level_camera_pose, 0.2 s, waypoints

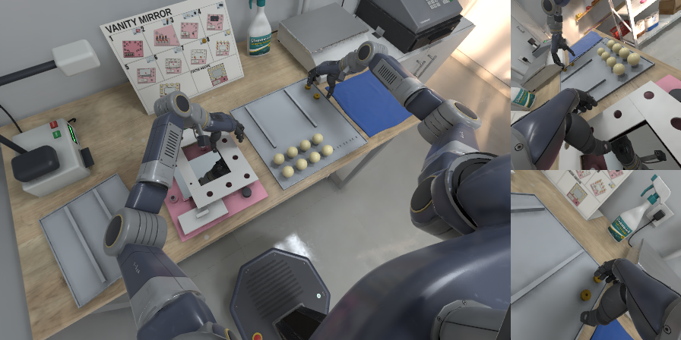R 273 676 688, 0 100 0, -72 0 70, 75, tips 15 2 124, 21 91 125, 4 92 125, -13 92 121, -27 90 109. L -69 658 417, 5 100 -7, -87 1 -50, 75, tips 15 -2 125, 21 -92 126, 4 -92 125, -12 -93 121, -27 -93 108. Base. Camera 1611, 3 90 44, 100 -3 0
R568669422500600500428500570075t500500500i500500500m500500500r500500500l500500500 L483665354505600493413501450075t500500500i500500500m500500500r500500500l500500500 B500500500

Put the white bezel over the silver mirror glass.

Rl499503498 L483668354505600493414500450075
